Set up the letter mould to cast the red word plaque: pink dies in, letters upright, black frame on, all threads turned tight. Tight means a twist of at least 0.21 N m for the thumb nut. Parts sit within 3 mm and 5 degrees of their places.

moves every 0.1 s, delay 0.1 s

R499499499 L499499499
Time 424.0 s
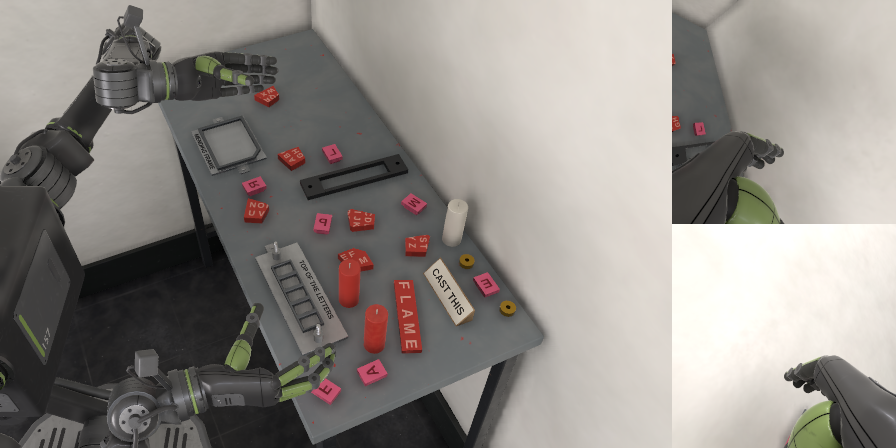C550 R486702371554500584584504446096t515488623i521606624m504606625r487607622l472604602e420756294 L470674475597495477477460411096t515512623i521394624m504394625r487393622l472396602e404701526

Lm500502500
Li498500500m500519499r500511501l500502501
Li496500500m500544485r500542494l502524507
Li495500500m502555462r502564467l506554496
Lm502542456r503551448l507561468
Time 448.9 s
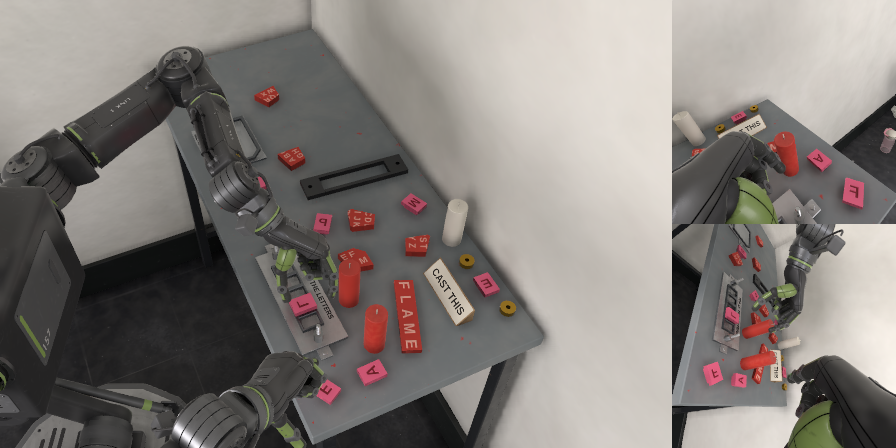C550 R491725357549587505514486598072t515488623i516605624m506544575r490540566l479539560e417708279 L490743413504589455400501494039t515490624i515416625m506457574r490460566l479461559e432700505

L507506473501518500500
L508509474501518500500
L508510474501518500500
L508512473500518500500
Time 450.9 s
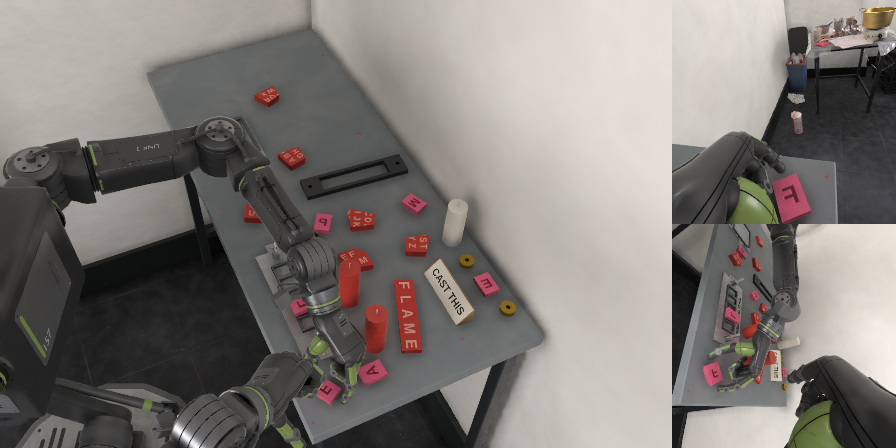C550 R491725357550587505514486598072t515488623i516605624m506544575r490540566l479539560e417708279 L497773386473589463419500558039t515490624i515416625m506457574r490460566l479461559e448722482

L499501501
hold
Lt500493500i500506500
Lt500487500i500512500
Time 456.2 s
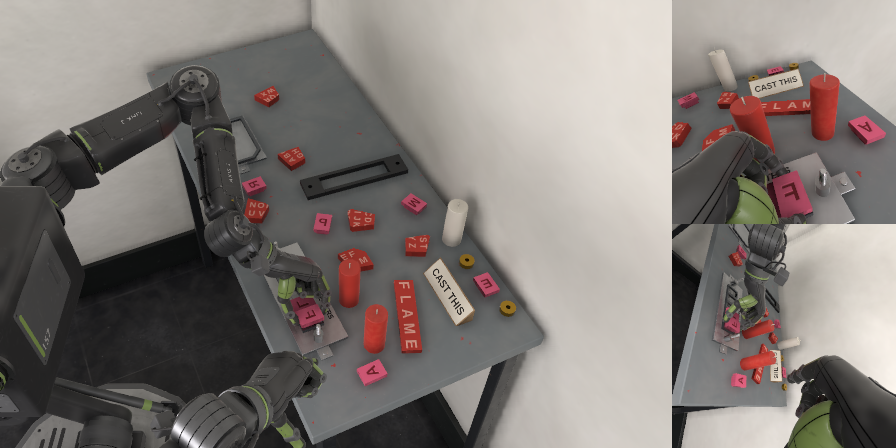C550 R491725357550587505514486598072t515488623i516605624m506544575r490540566l479539560e417708279 L489770422517589458409498458024t516480624i516427625m506455562r490457556l478459551e436709503

L499504501
hold
hold
R496500499498497501500t500505501i500495501 Lt502483497i501517496
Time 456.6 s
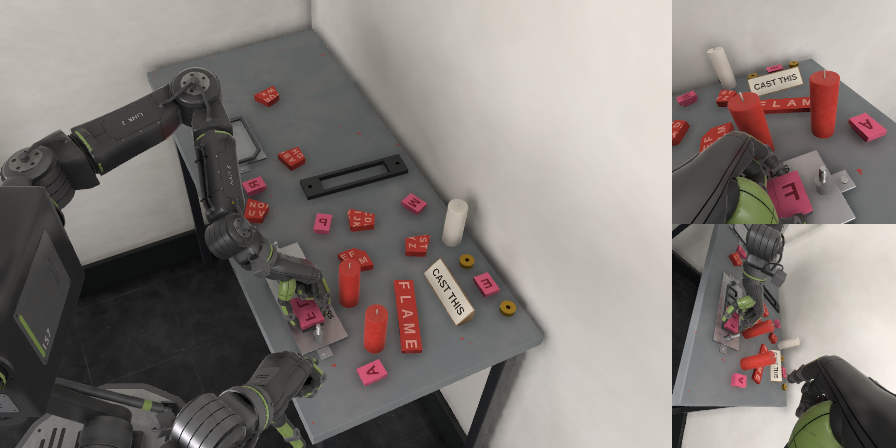C550 R491725357550587505514486598072t515488623i516605624m506544575r490540566l479539560e417708279 L489772422517589458409497458024t517480624i517427625m506455562r490457556l478459551e436710503

R492502498497493501500t500512501i500489501 Lt501494499i500506499
R489502498495489501500t500513501i500487501 Lt500501500i500499500
R488503497494486501500t500513500i500487500 Lt500503500i501497500
R487503496492485501500t500509500i500497500 L499498501t500505500i501495500
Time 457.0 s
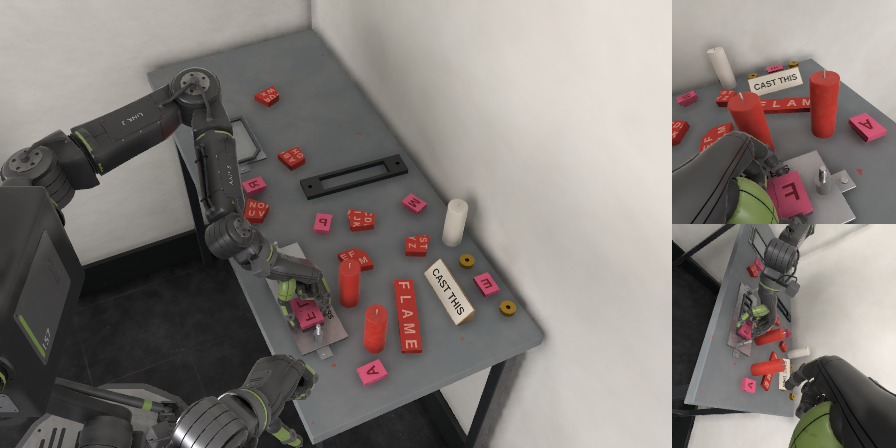C550 R487726356548588506502492600053t515500624i516593625m506544575r490540566l479539560e417708278 L489772422517589458409497458026t517482624i516426625m506455562r490457556l478459551e436710503

R487504496491484500500t500507500i500492500m500500499r500500499l500500499 Lt499505500i499494500m500501505r500502504l500500503
R487503497491483499500t500505500i500495500 L499498500t499503500i499496500m500502507r500501504l500501503
R488503498491484499500t500508500i500491500 L499498500t499501500i499498500m500501508r500502507l501502506
R489503498490485499500t500501500i500498500 L499497500t499500500i499500500m500500506l500501503
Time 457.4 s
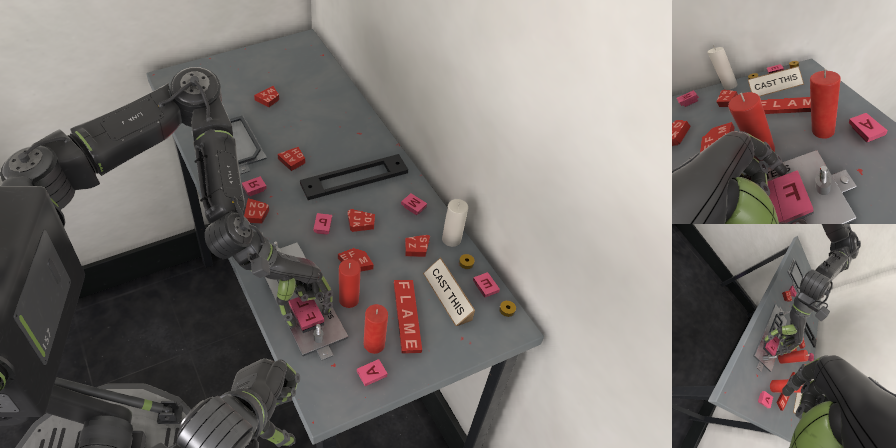C550 R482728354547588507478505597040t515509624i516584625m506544574r490540566l479539559e418709279 L489772422517589458409497458033t516487624i516420625m506457568r490458559l478459554e436710503

R489503497489484498500m500500501 L499495500m500500505r500500503l500500503
R489503497490484498500t500498500 L499492500r500500502l500500502e500493499
R489503498490484499500 L499488501r500500502
R489503498490484499500 L499479500
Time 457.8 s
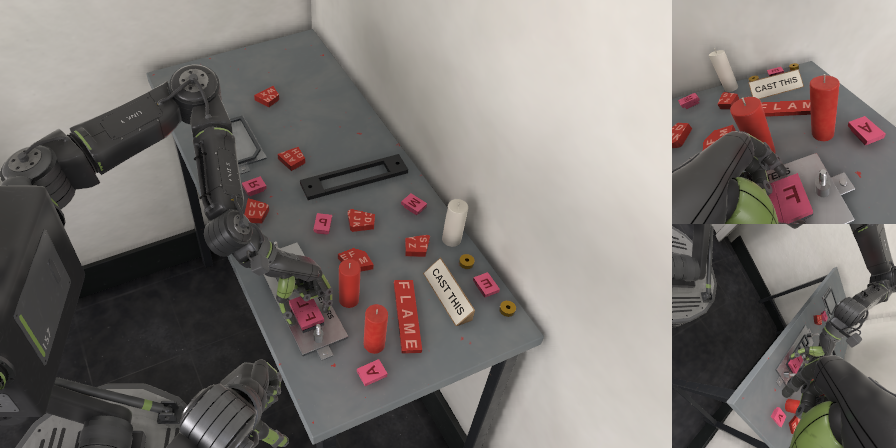C550 R478730352548588504456520587039t515510624i516583625m506544575r490540566l479539559e420708281 L489769422517589458409497458033t515487624i515420625m506457574r490459564l478460558e436709503

R489503497490484499500 L500471500r500500502l501500501
R489502497491484500500 L500469500503505500500
R489502497491484501500e506494506 L500471500506511499500e493480503
R490502497492484502500e506494506 L501476500507515498500
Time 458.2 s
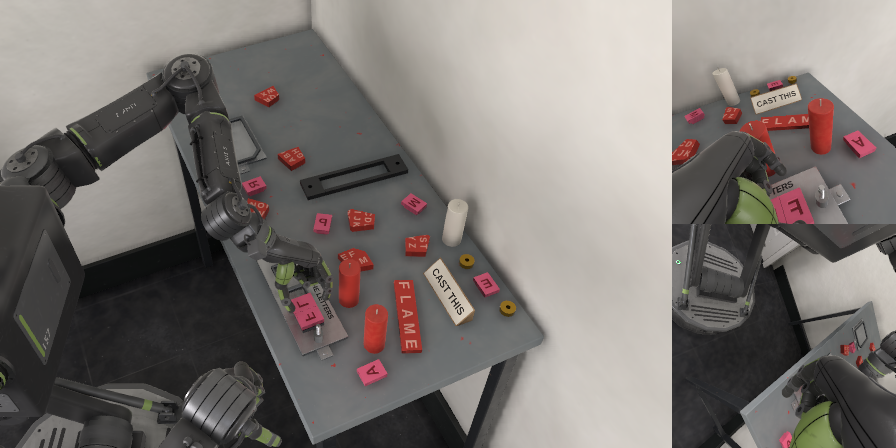C550 R473732351547588504436531570038t515510624i516583625m506544575r490540566l479539559e422707283 L489758422515591460407499463033t515487624i515420625m506457574r490459566l479461559e434703504

R490503497493483502500 L501480500508517497500
R490503497494483504500 L501482500507518496500
R490503497495483505500 L501484500507518495500
R490502497497483506500 L502484500507517494500
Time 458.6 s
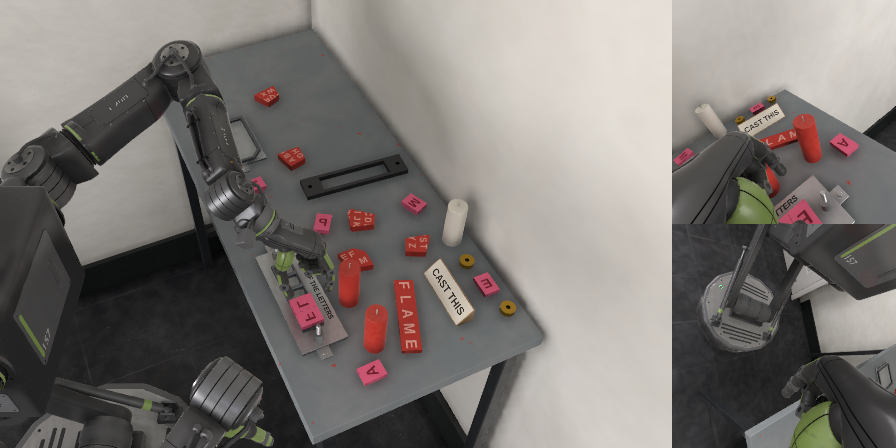C550 R469733349542590506419534548038t515510624i516583625m506544575r490540566l479539559e425705285 L490750422510594468401506488033t515487624i515420625m506457574r490459566l479461559e431697505

R490503496499483507500 L502485500506517494500
R491503496501483509500 L502486500506517493500
R491503496502484510500 L502486500506517493500
R492502496504485510500e504500504 L503487501506517493500
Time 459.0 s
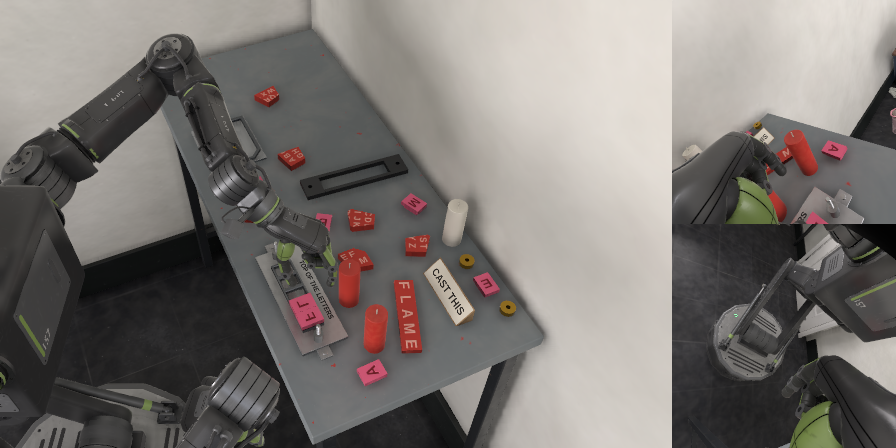C550 R465735348528595516406524525038t515510624i516583625m506544575r490540566l479539559e428707287 L491744422512596474402516515033t515487624i515420625m506457574r490459566l479461559e429695508

R492502496505486510500e501496502 L504487501506517493500e494495504
R493502496506487510500e502499502 L504488500506517492500e495494502
R493502496507489509500e504503503 L505488500506516492500
R494503497506491508500e501502501 L506490501506516491500
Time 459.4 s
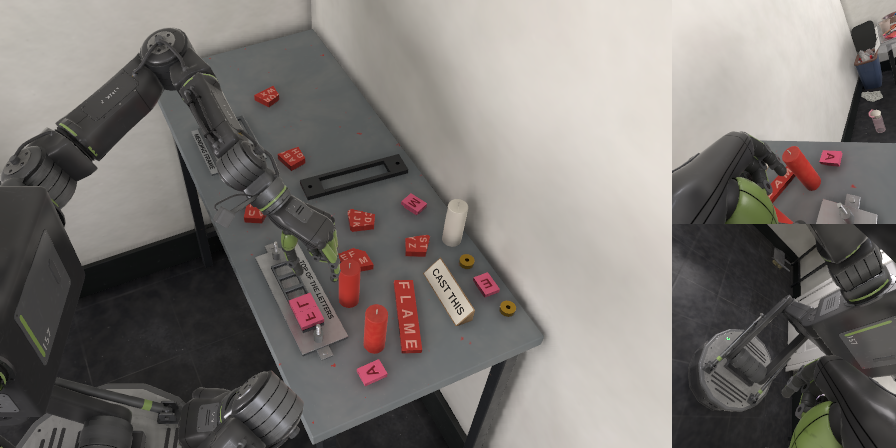C550 R461736346507595529400506505038t515510624i516583625m506544575r490540566l479539559e429707289 L494738423517597480413524543033t515487624i515420625m506457574r490459566l479461559e426693509

R496502498505494507500e500496501 L507491501506516491500
R497500499503497504500e499495500 L508492502506516491500
L509492502506516490500
L509495502507515490500
